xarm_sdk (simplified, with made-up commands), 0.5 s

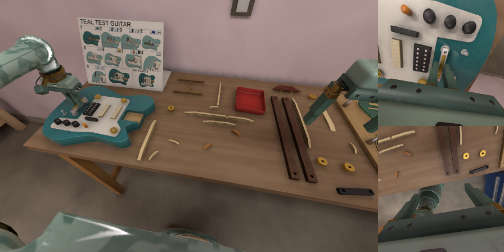R 393 -265 1120, 0 0 -100, 0 -100 0, 110. L 508 545 935, -1 0 -100, 0 100 0, 13. Base. Head 10 52. Camera 144 13 1358, 61 11 -79, 17 -98 0
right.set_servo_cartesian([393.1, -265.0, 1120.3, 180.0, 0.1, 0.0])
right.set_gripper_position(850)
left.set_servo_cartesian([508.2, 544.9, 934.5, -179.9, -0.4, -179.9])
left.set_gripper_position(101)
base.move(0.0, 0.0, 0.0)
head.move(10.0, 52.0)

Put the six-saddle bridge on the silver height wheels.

right.set_servo_cartesian([393.0, -265.1, 1120.3, 180.0, 0.0, 0.0])
left.set_servo_cartesian([507.9, 544.8, 927.6, -179.9, -0.3, -179.9])
left.set_gripper_position(0)
head.move(9.9, 52.0)
